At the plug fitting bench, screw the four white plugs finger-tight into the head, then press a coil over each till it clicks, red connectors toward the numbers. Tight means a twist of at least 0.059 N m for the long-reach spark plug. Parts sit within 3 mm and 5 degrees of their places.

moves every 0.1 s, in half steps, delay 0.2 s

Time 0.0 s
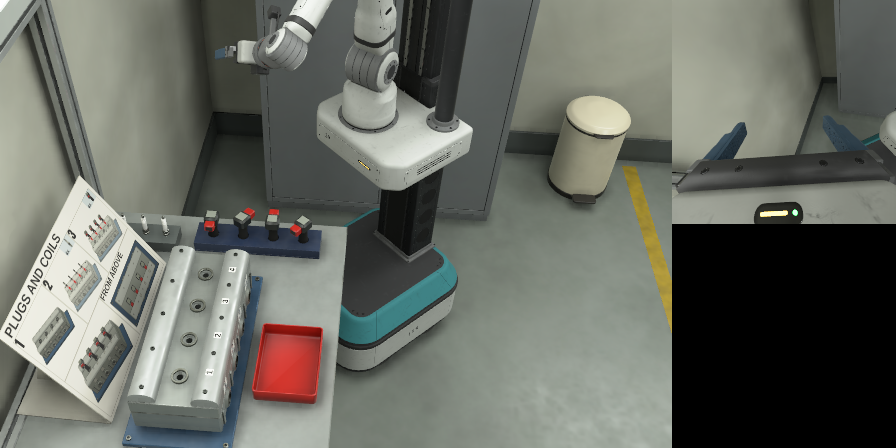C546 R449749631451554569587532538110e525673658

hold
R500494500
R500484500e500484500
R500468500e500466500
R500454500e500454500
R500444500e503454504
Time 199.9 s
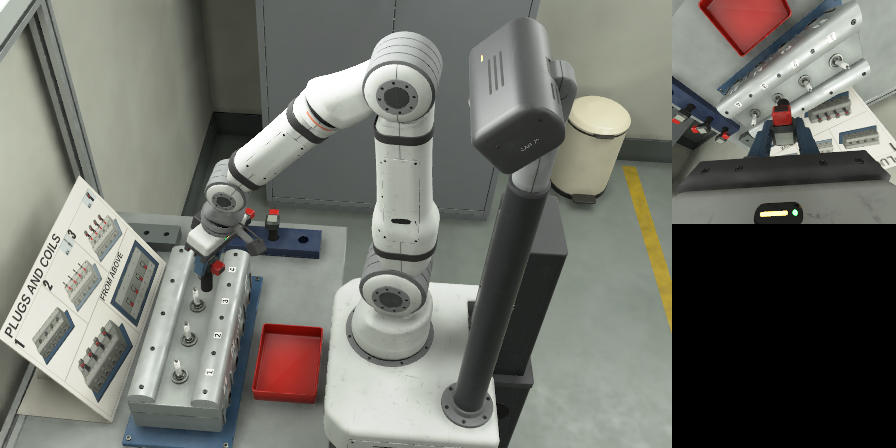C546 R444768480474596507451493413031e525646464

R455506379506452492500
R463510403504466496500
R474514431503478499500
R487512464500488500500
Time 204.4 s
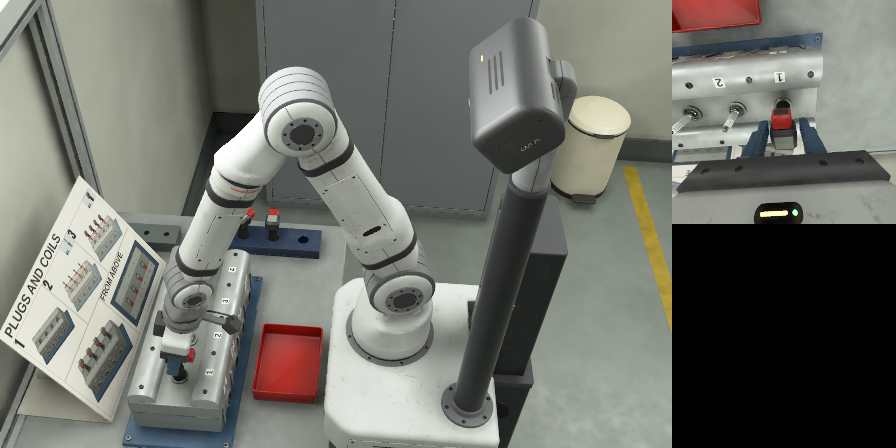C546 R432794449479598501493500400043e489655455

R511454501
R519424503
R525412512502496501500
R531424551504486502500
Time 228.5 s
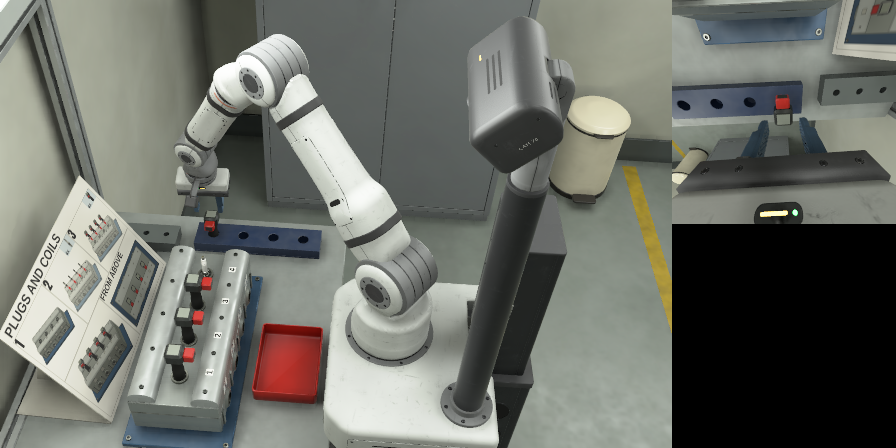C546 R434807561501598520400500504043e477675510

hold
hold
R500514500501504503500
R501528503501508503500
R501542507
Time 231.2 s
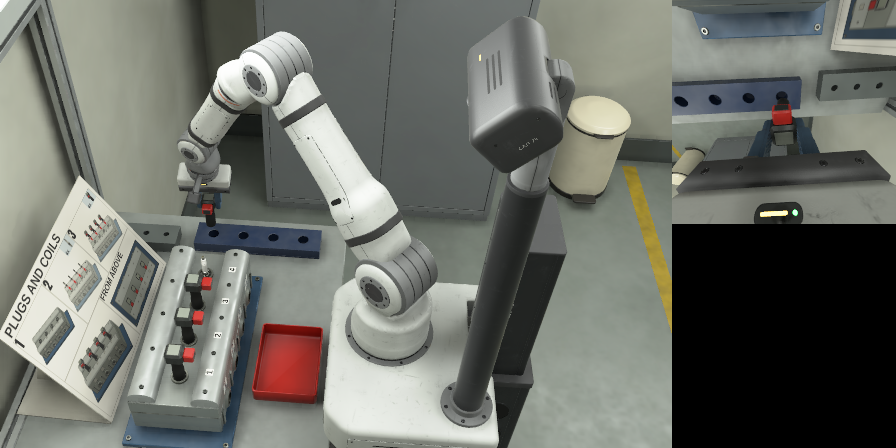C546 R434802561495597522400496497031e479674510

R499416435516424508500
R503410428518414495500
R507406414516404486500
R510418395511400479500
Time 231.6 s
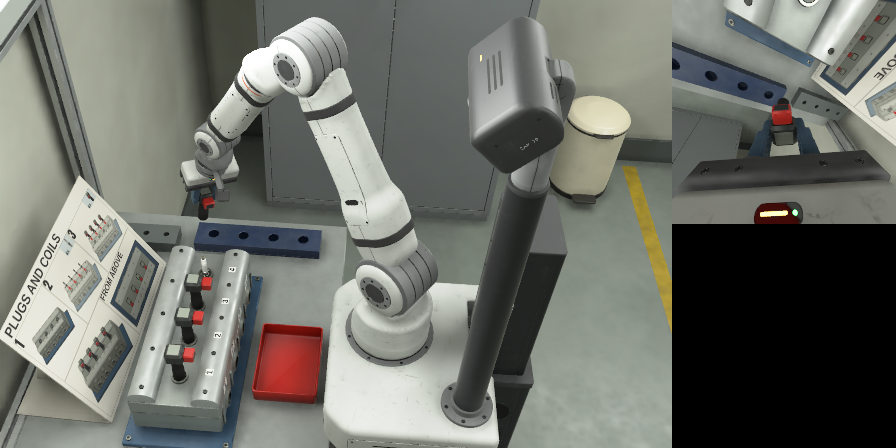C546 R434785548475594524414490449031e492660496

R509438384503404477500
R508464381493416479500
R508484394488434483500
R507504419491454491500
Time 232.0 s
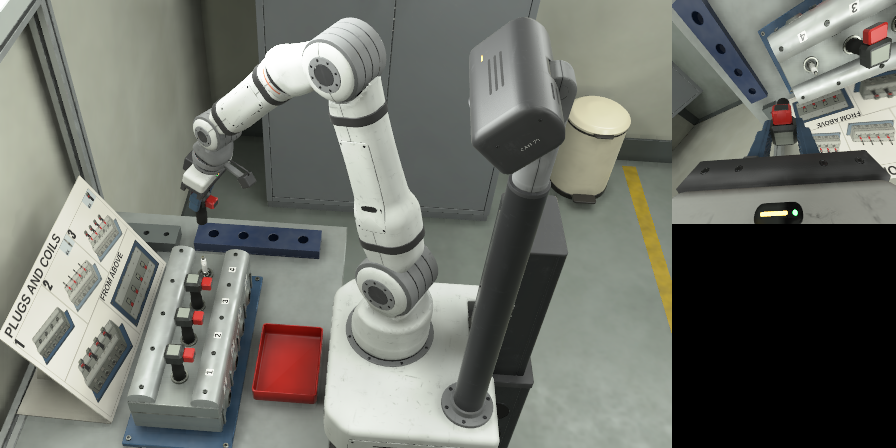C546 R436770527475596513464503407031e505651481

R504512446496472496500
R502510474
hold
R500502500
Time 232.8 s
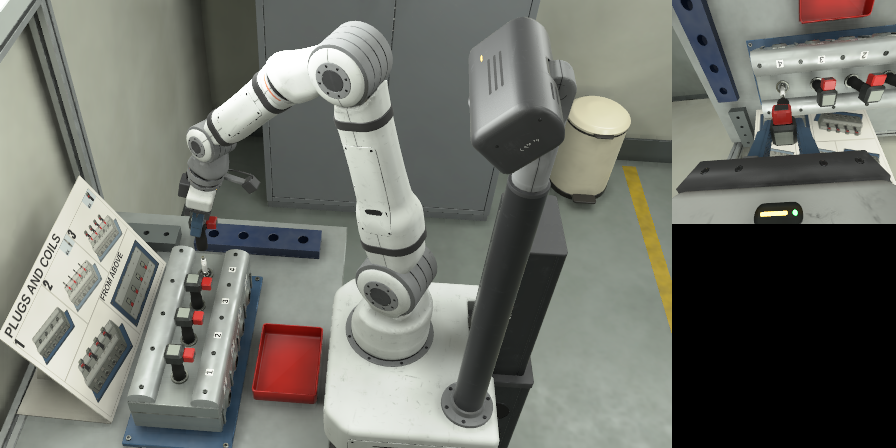C546 R437771512479598501492500400031e508650476

R502534501
R502542501
R500536500
R500534500
R501536498
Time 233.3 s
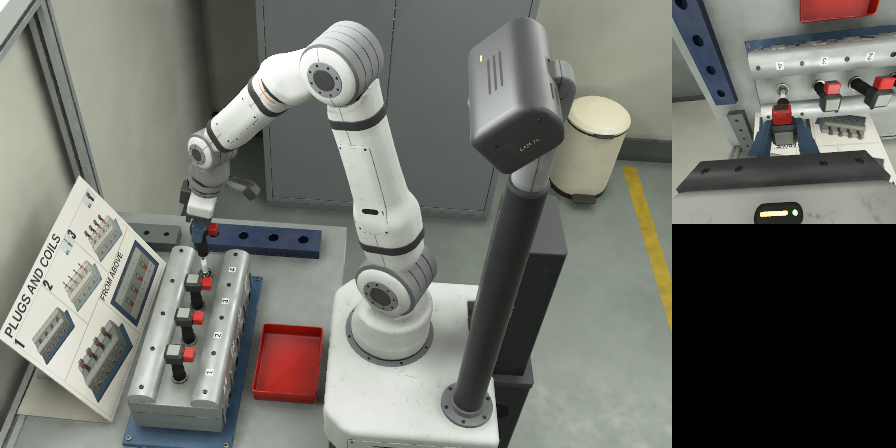C546 R437776512479598501492499400031e504651479

R500544500
R500550500
R500546500
R503540499
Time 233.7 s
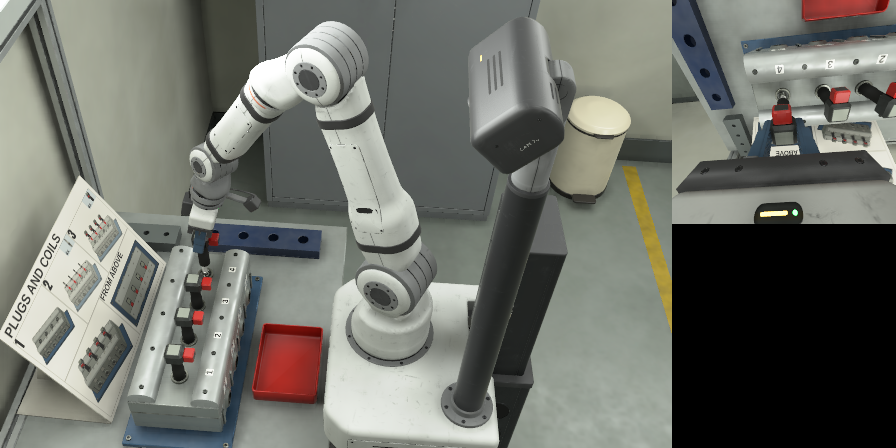C546 R437784512479598501492500400031e498653482

R502528501
R500522500
hold
R503510499
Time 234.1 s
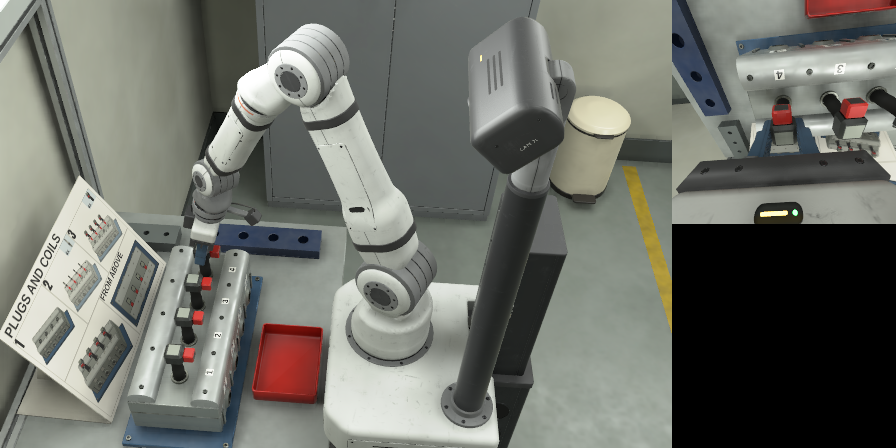C546 R437792512479598501492500400031e492656485

hold
hold
R501506498
R500502500
R500498500
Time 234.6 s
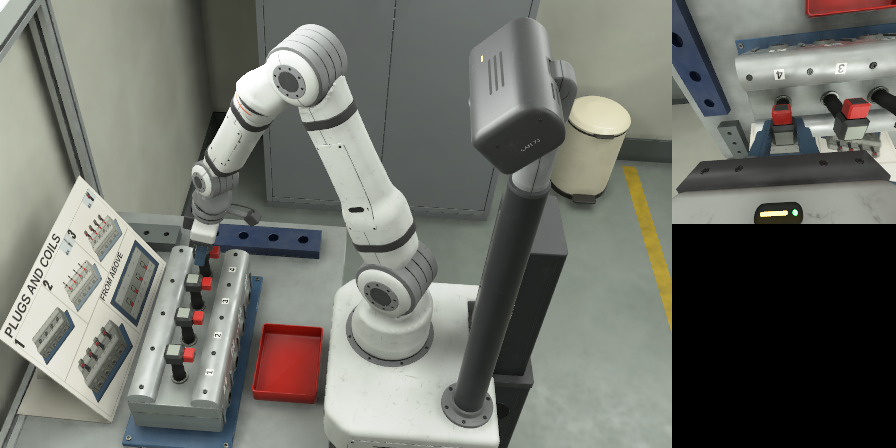C546 R436792512479598501492500400031e492657486

R500496500
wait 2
R500502500
R500508500
R498510499
hold
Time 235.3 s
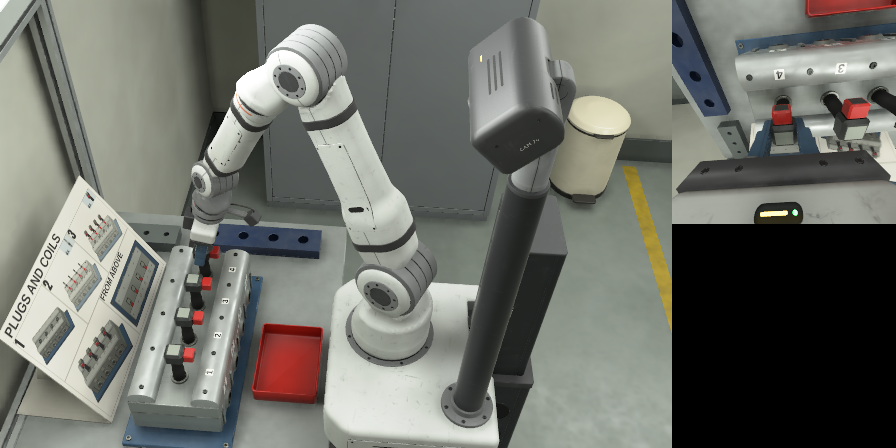C546 R436792512479598501492500400031e492657486

R498512499
R498512499500500500514
R498512499500500500512
hold
hold
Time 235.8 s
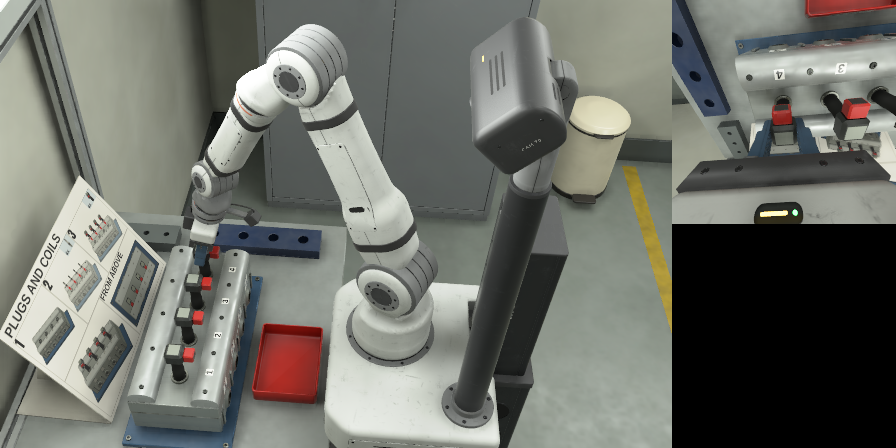C546 R436792512479598501492500400031e492657486

hold
hold
hold
hold
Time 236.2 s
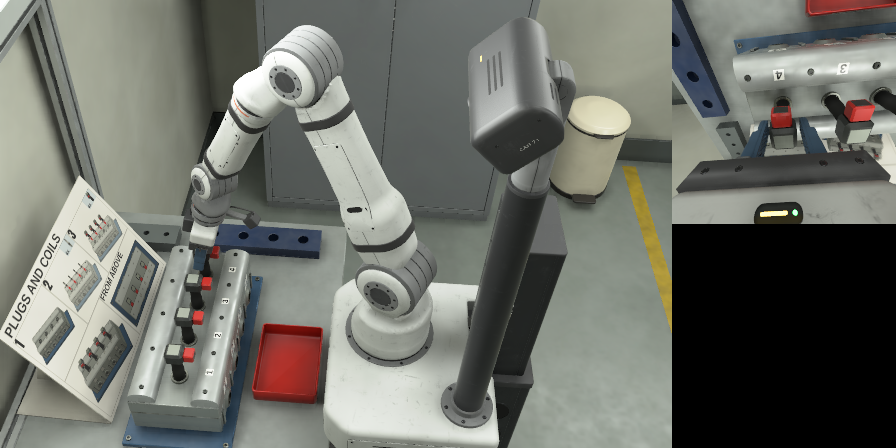C546 R436794512479598501492500400043e491657486

R506478501500500500507
R512450499
R519416498
R521398497504500502500
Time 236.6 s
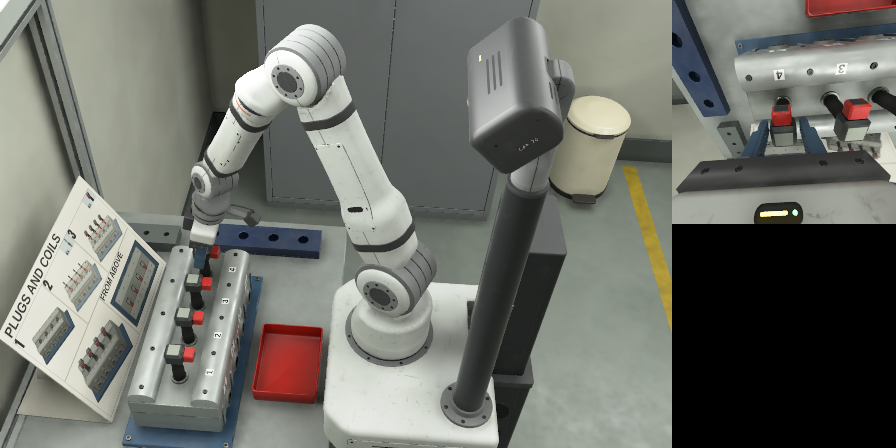C546 R437791512479598501492500400043e492657486

R516388495515500510500
R511390492525502517500
R505410489523502516500
R505438494513502511500
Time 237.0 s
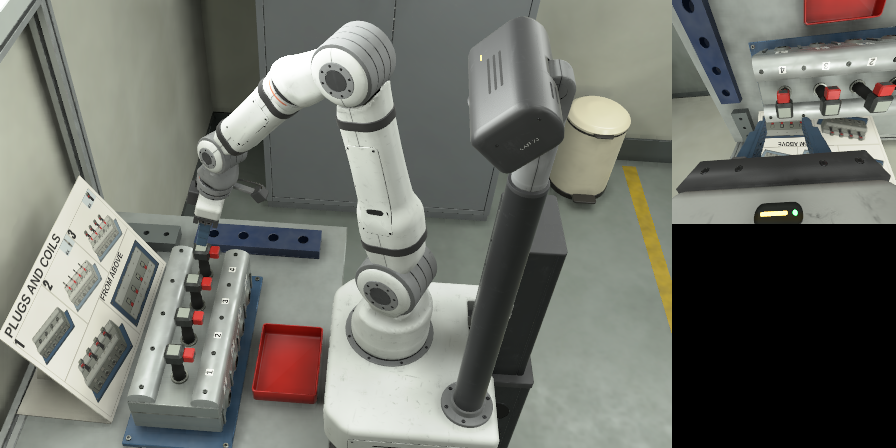C546 R440771511475596508492506401050e509649476

R503470499504500504500
R499490502
hold
hold
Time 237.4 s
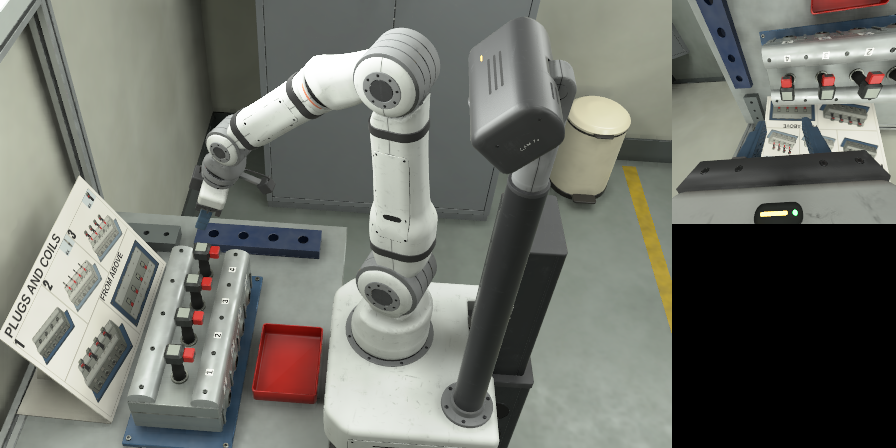C546 R441760510468593516490514401050e523646467

R500500500
hold
hold
hold
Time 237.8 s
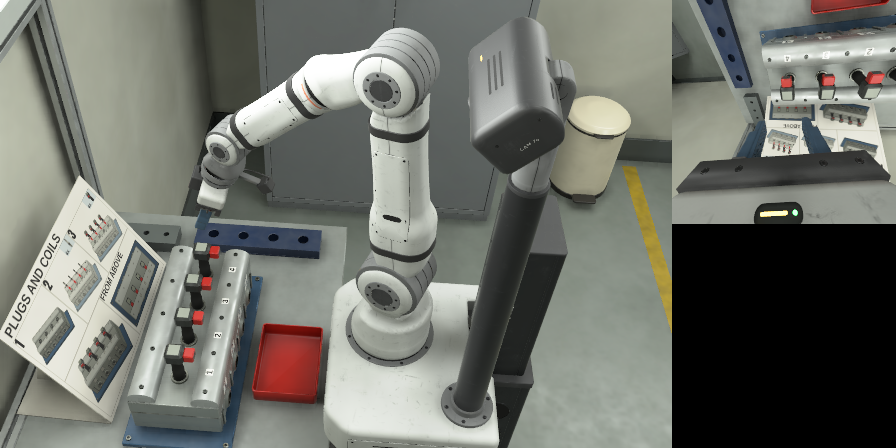C546 R441760510468593516490514401050e523646467

hold
hold
hold
hold
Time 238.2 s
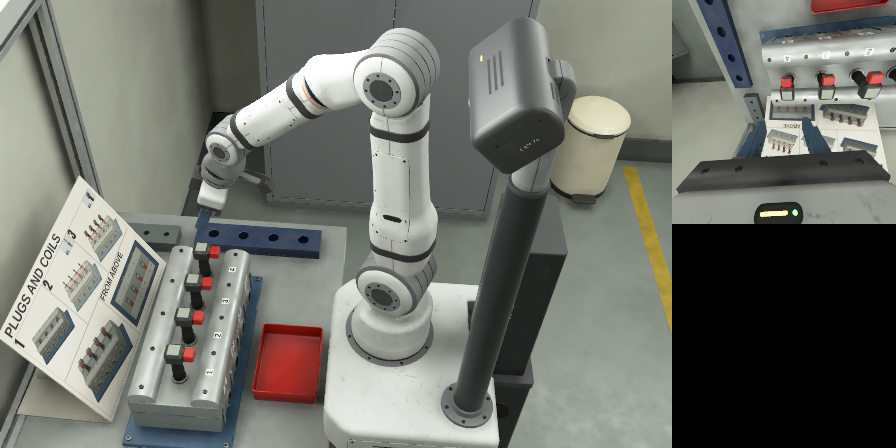C546 R441760510468593516490514401050e523646467

hold
hold
hold
hold
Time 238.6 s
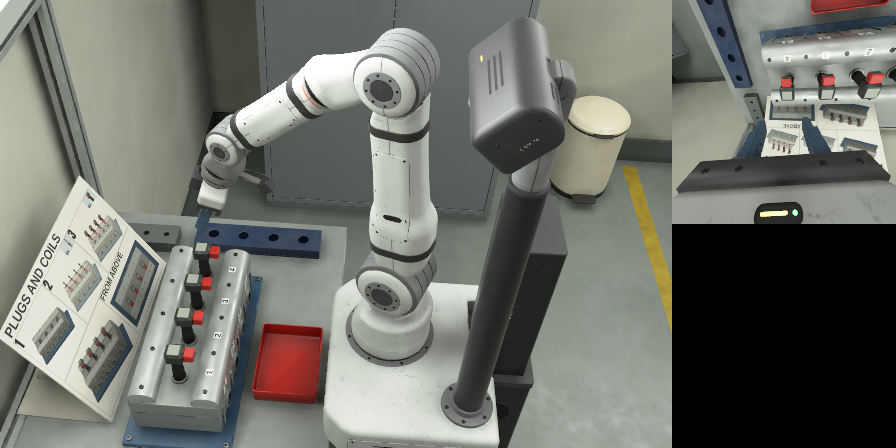C546 R441760510468593516490514401050e523646467

done
